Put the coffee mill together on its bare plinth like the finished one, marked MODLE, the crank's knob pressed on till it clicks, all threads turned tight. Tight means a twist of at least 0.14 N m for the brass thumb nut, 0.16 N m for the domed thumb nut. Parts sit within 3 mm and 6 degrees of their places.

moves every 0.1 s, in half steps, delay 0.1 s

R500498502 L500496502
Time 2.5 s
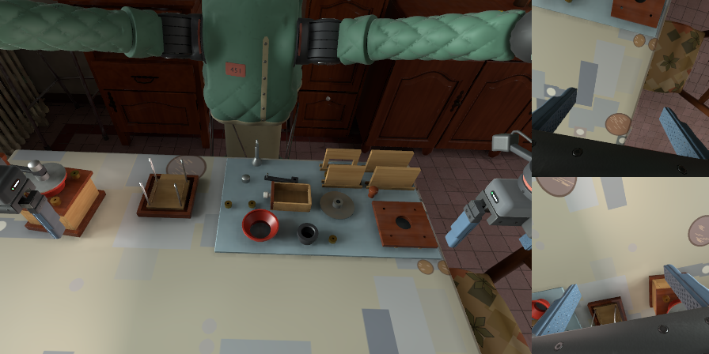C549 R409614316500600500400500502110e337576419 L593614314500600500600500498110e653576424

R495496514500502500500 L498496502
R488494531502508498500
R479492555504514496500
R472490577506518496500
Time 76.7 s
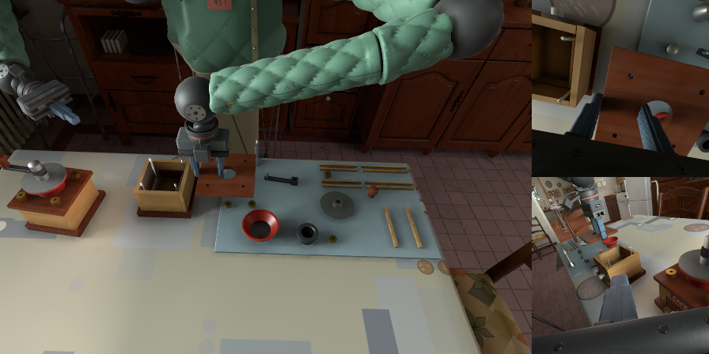C549 R384637411584522450448500414000e295563542 L468651381500600500600500498046e588561395

L417486516
L439494513
L462502508
L480510505
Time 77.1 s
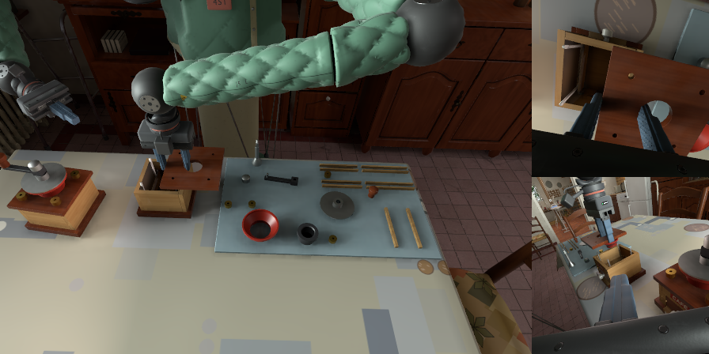C549 R383637411584522450448500414000e295563541 L449649384500600500600500498046e571562389

hold
L500500502500502500500
hold
hold
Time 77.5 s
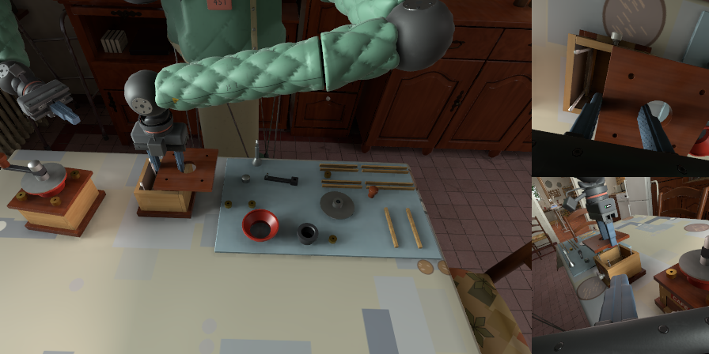C549 R384637411584522450448500414000e295563541 L446651384500600500600500498046e568563388

hold
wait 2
L504496502
hold
hold
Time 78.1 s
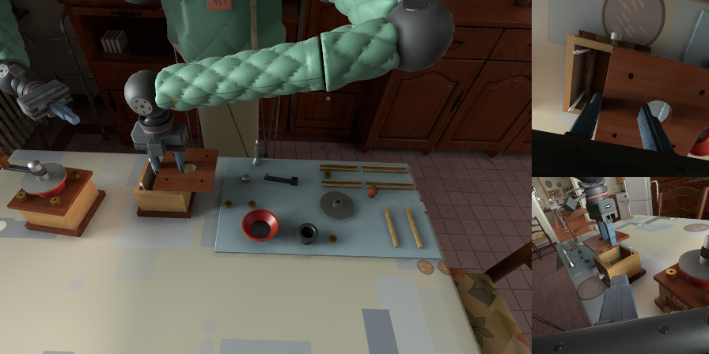C549 R384637411584522450448500414000e295563541 L446651384500600500600500497046e568563388

hold
L484496505
L464496508e454502490
L447496509e439500489
L441496509
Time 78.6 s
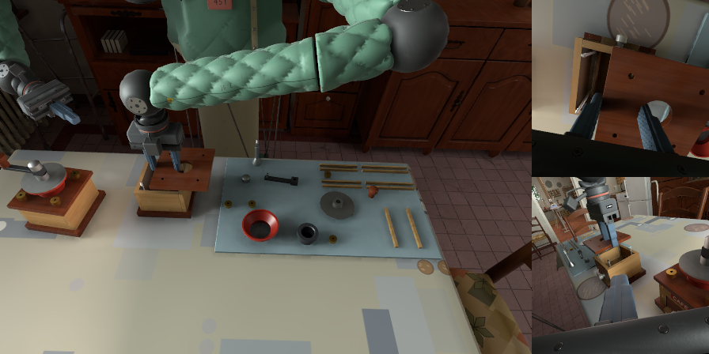C549 R384636411583522450448500414000e295563541 L442651385500600501600500497046e564563387

L445500511
L456500508
L476508505
L488510505
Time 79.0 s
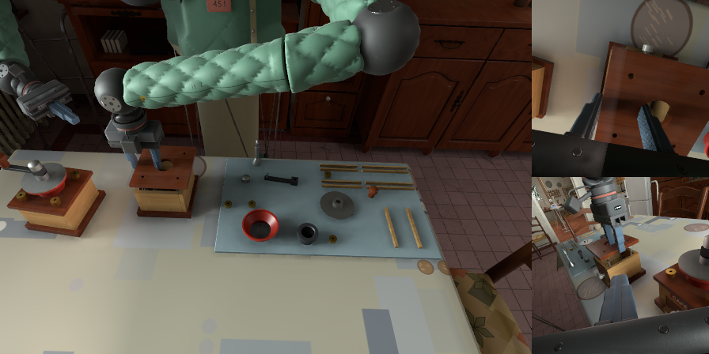C549 R383637411584522450448500414000e296564542 L430651386500600501600500498046e553565385

hold
hold
hold
hold
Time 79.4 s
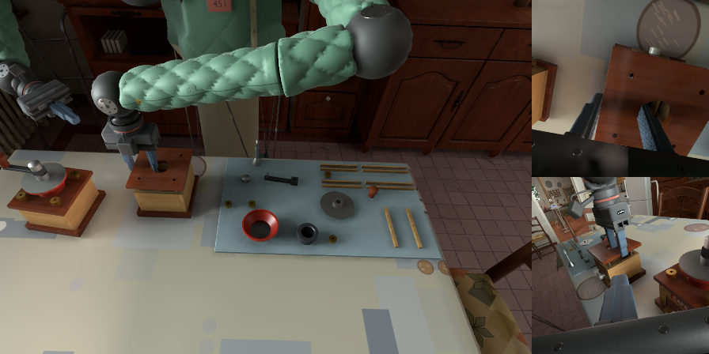C549 R384637411584522450448500414000e296564542 L429653386500600500600500498046e551566385

L500498502
L500500502
L502502502
L502504502
L502506502
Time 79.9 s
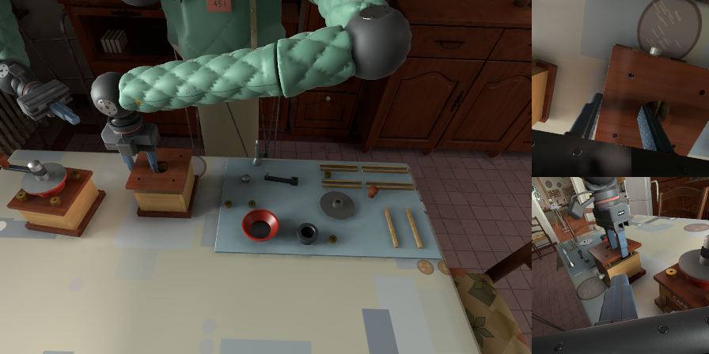C549 R384637411584522450448500414000e296564542 L428654386500600500600500497046e551566385

L502508502
L502508502
L502508502
L502508502
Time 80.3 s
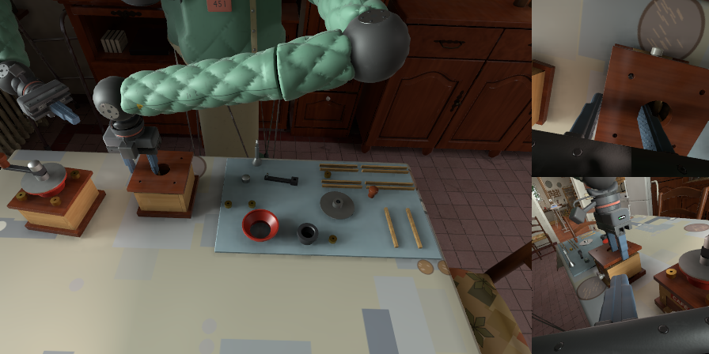C549 R384637411584522450448500414000e296564542 L428656386500600501600500498046e551568385

L502508502
L502508502
L502508502
hold
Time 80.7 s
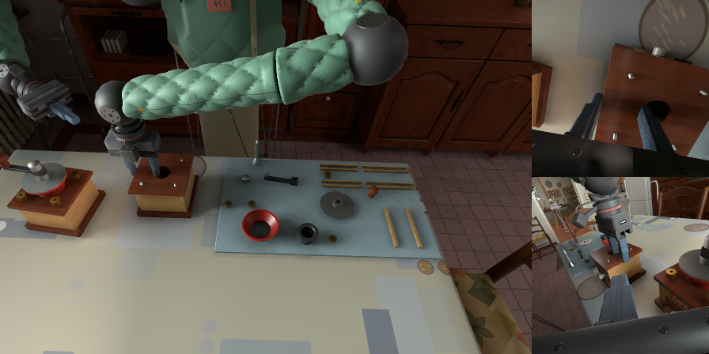C549 R384637411584522450448500414000e296564542 L428659386500600500600500498046e550569385

L502496502
hold
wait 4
L500496502500500500512
hold
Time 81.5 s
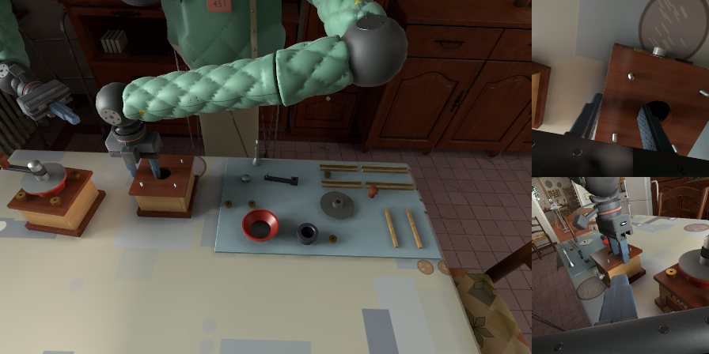C549 R384637411584522450448500414000e296564542 L429659386500600500600500498046e550570385

L502498504
L502498504
hold
L502484502
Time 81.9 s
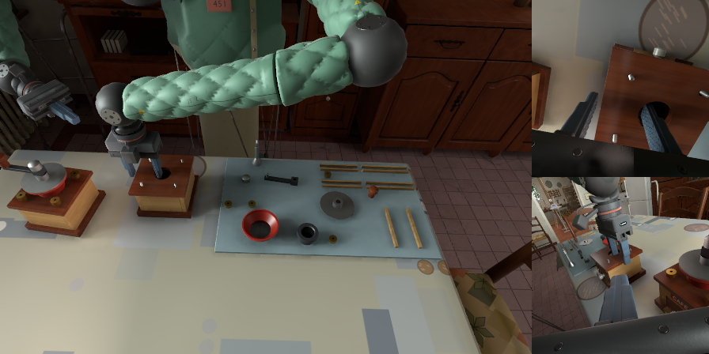C549 R384637411584522450448500414000e296564542 L428659386500600501600500497058e550570385

L504464500
L512448501
L520442499
L530446498
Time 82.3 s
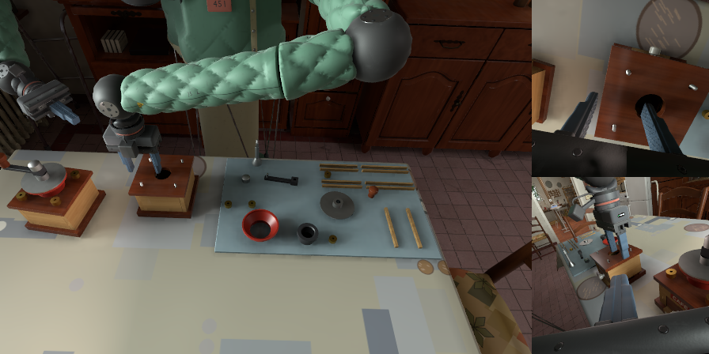C549 R384637411584522450448500414000e296564542 L429653386500600501600500497058e552567385

L542458496
L552472493e542480508
L563484491
L571498492
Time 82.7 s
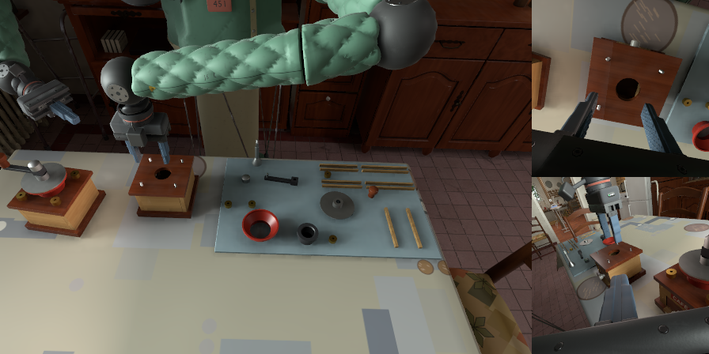C549 R384637411584522450448500414000e296564542 L438644385500600500600500498058e561561387

L581508488
L589520487498498500500
L593528487e573512522
L591536489e571516524
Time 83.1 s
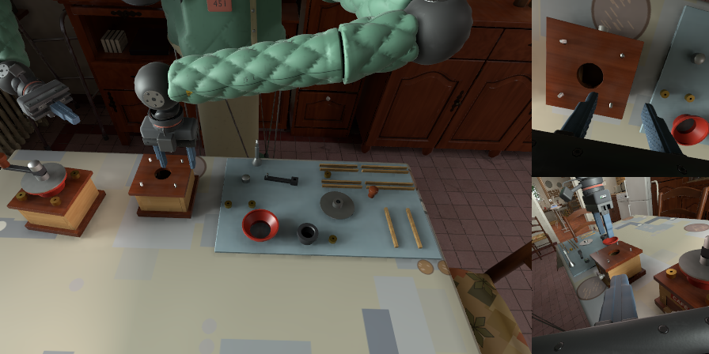C549 R384637411584522450448500414000e296564542 L455646382500600500600500498058e578562391

L579538490e557520521
L569546492e547526519
L557548491e539528516
L544556496e526534509
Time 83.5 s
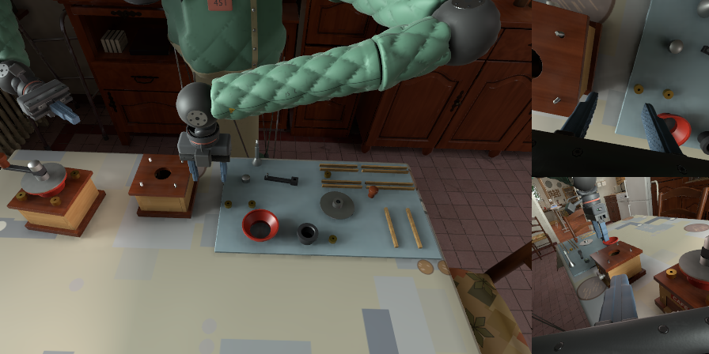C549 R384636411584522450448500414000e296563542 L472655379500600500600500498058e593565396

L532556496e512532505
L520550497e500532500
L510544503e500534500
L504518502
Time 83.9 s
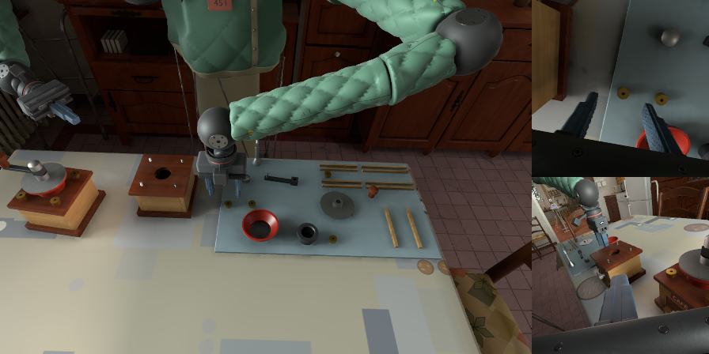C549 R384637411584522450448500414000e296564542 L480668378500600500600500498058e597572398

hold
hold
hold
hold
